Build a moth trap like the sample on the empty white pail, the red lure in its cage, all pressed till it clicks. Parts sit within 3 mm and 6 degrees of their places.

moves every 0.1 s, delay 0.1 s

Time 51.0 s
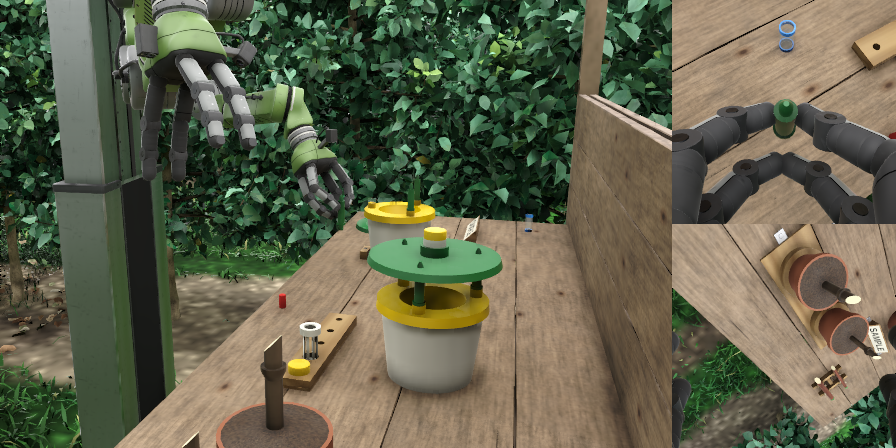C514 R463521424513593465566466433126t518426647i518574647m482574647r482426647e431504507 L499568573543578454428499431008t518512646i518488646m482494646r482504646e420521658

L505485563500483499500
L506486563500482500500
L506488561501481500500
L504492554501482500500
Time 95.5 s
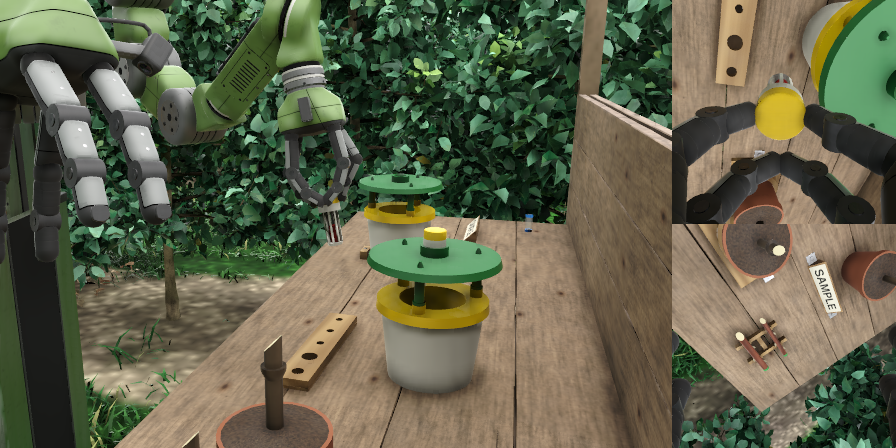C514 R459521348516593466572465440126t518426647i518574647m482574647r482426647e419501430 L498541477523595478597476498025t518518645i518477645m482493646r482503646e436521537

L533482534488471498500
L533490537489470501500
L532496540491470503500
L529498542491469504500
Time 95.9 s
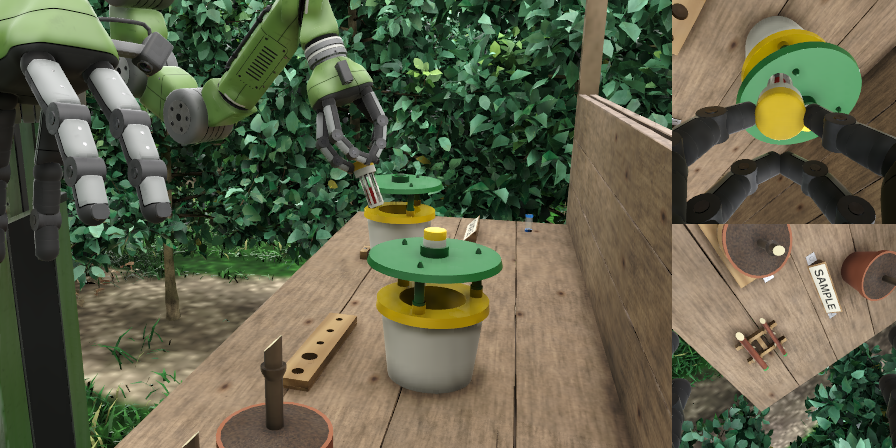C514 R459521348516593466572465440126t518426647i518574647m482574647r482426647e419501430 L512531491537589474587476542025t518518645i518477645m482493646r482503646e438521544

L527499543491469504500
L524500545492469504500
L521500546492469504500
L519501547491469503500
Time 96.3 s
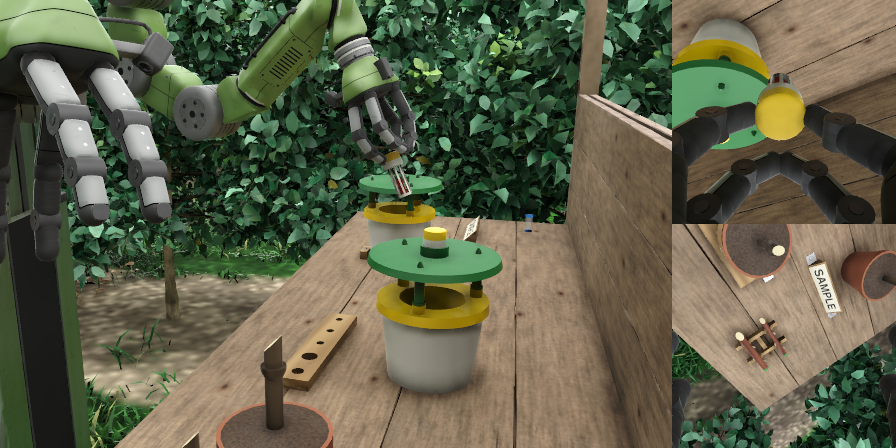C514 R459521348516593466572465440126t518426647i518574647m482574647r482426647e419501430 L525531510542588480560489579025t518518645i518477645m482493646r482503646e441520549

L518500548491470503500e505501513
L516500549491470503500e506501513
L514500550491470502500
L512500550491469501500
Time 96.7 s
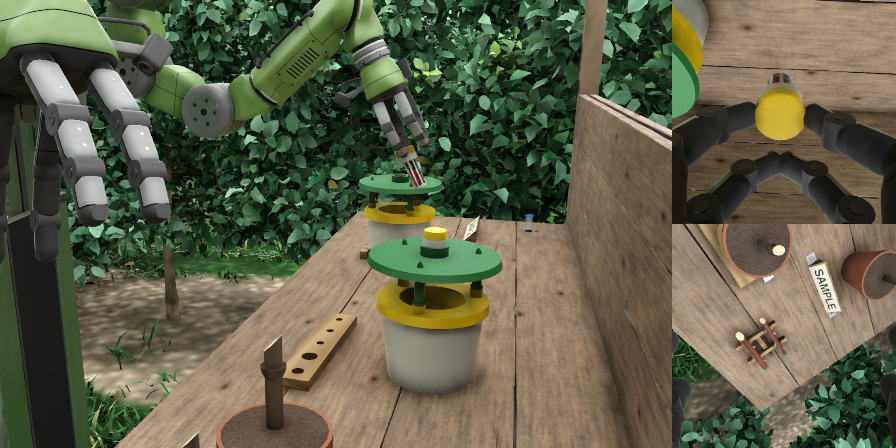C514 R459521348516593466572465440126t518426647i518574647m482574647r482426647e419501429 L533532530545589488519504598025t518518645i518477645m482493646r482503646e443520555

L511500551491469501500
L509500551490469501500
L507500551490469501500
L505501552491470500500
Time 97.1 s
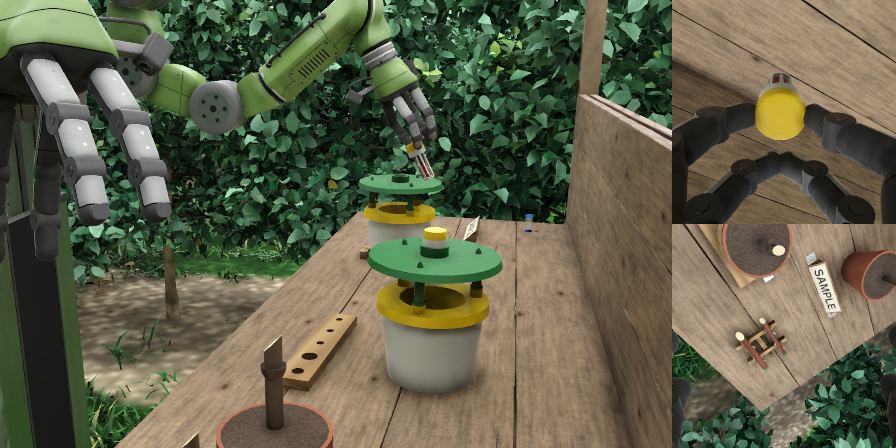C514 R459521348516593466572465440126t518426647i518574647m482574647r482426647e419501429 L538532552547588496473518594025t518518645i518477645m482493646r482503646e444518562

L503501552491470499500
L501501552490469499500
L499500552490469500500
L497500552490470500500
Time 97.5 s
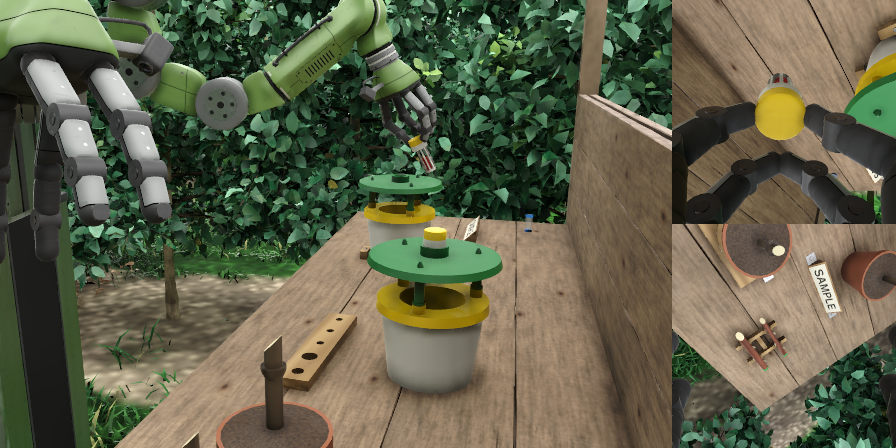C514 R459521348516593466572465440126t518426647i518574647m482574647r482426647e419501429 L540533575547588504434531569025t518518645i518477645m482493646r482503646e444517568

L495500552491470501500e505495515
L494500550491470504500e512492516
L494500547490471508500t500483493i499525491
L494501543490474514500
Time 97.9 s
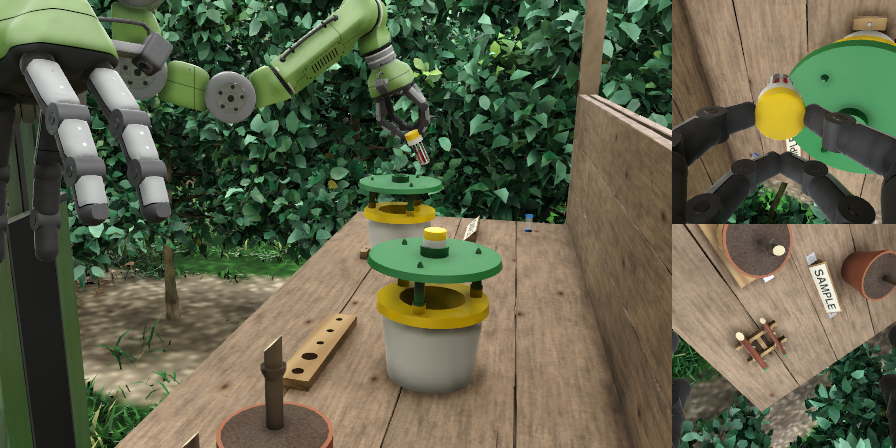C514 R459521348517593466572465440126t518426647i518574647m482574647r482426647e419501429 L537533599538592512409535522025t518518645i518477645m482493646r482503646e449512577

L494500537490478518500
L495499529492482519500
L496500521493487519500
L496503513495491515500
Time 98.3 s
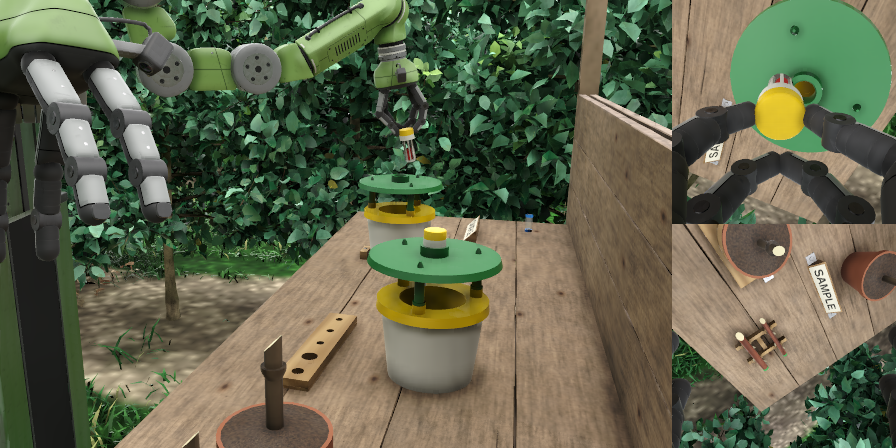C514 R459521348516593466572465440126t518426647i518574647m482574647r482426647e419501429 L535533613514599507401515492025t518518645i518477646m482493646r482503646e458499584

L496505509496494510500
L496510504
L497512501
L498509500
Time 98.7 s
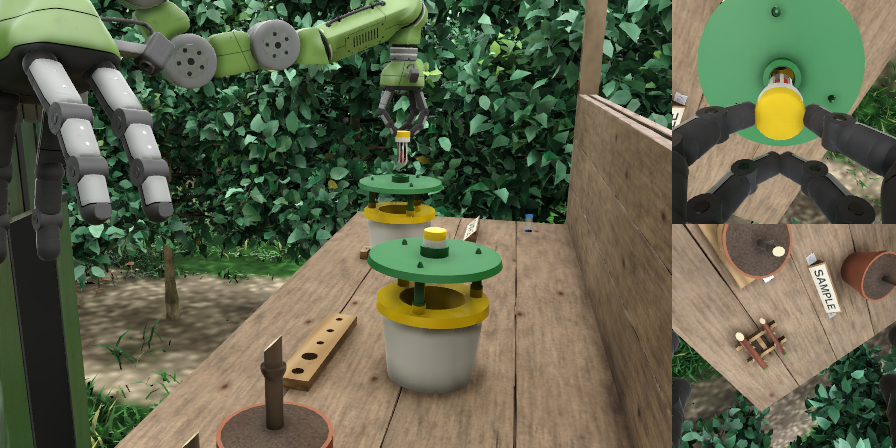C514 R459521348516593466572465440126t518426647i518574647m482574647r482426647e419501429 L533537617497600501402497482025t518518645i518477646m482493646r482503646e465492588

hold
hold
hold
L498504500
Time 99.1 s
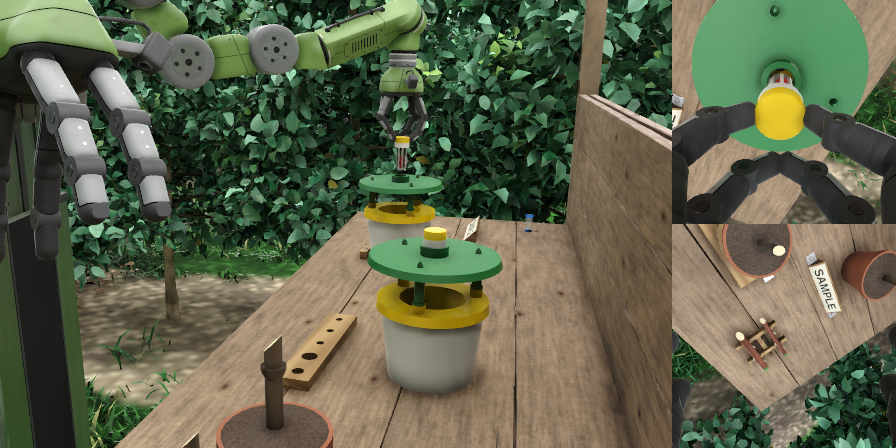C514 R459521348516593466572465440126t518426647i518574647m482574647r482426647e419501429 L533538617498600501402498482025t518518645i518477646m482493646r482503646e465492588

L498509500501500499500
L498513500
L498516500i499525491
L499520501i499525491
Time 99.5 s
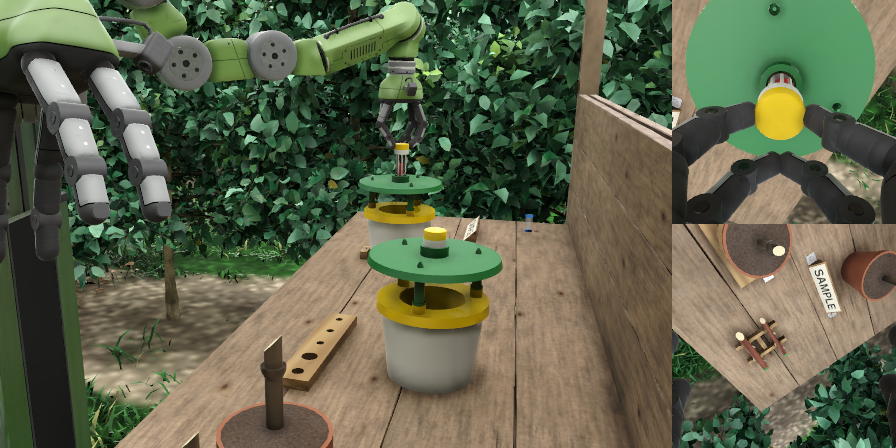C514 R459521348516593466572465440126t518426647i518574647m482574647r482426647e419501429 L533543617498600502402499482025t518518645i518477646m482493646r482503646e464495588

L499524500i499525491
L499522500i499525490
L499517500i499525490
L499509501i499525490
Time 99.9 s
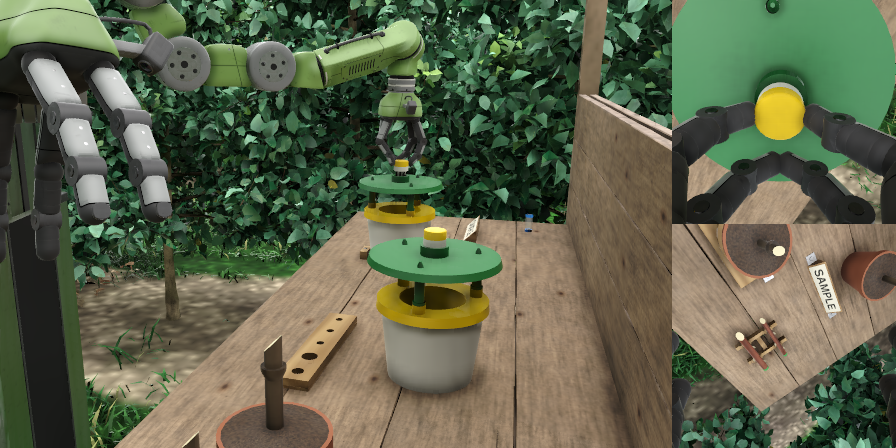C514 R459521348516593466572465440126t518426647i518574647m482574647r482426647e419501429 L533552617498600502402498482025t518517645i518477646m482493646r482503646e463500587

Li499525490
Li499525490
Li498525490
Lt500487495i499519494m500520490r500480489
Lt500496499i500507499m500507498r500493497
Lt500501500i500499500m500499500r500501500
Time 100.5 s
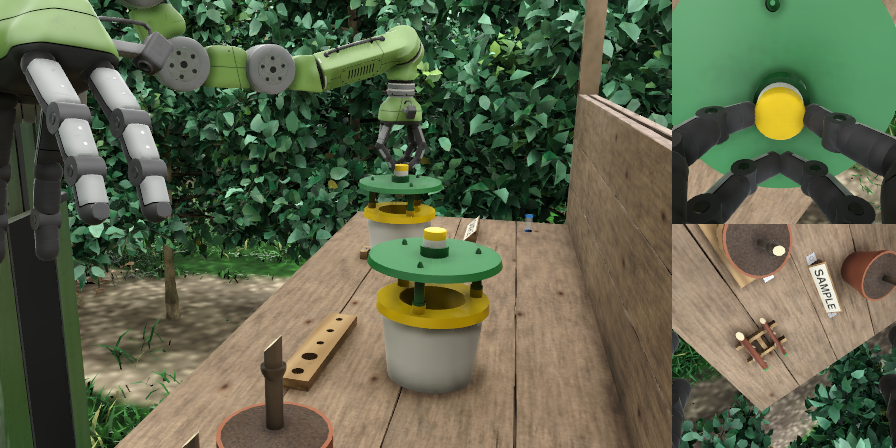C514 R459521348516593466572465440126t518426647i518574647m482574647r482426647e419501429 L533554617498600502402499482025t518518645i518477646m482493647r482503647e463502587

Lt500501500i500499500
Lt500502499i500498499m500499499r500501499
Li500498499m500498499r500502499
Lt500506500i500495500m500493500r500506500
Lt500509501i500493500m500485500r500514500
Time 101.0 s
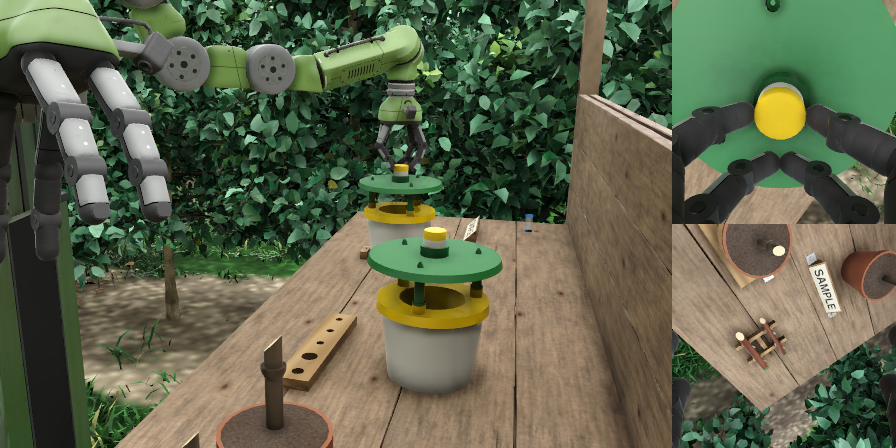C514 R459521348516593466572465440126t518426647i518574647m482574647r482426647e419501429 L533554617498600502402499482031t518521645i518474646m482490646r482506646e463502587

Lt500507501i500495500m500485500r500519500
Lt500503501i500498501r500516500
L499498500t500501501m500493500r500512500
L499492500t500506500i500494500m500491500r500512500
